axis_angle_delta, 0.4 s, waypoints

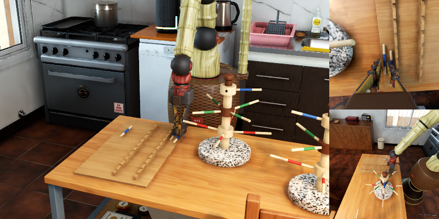R 517 -22 45, 1 -1 -100, -16 -99 0, 17. Base. Camera 2093 287 795, -90 -21 -38, -23 97 0

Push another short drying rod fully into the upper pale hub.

position: 0.0 0.0 -1.7
base: 0.0 0.0 0.0
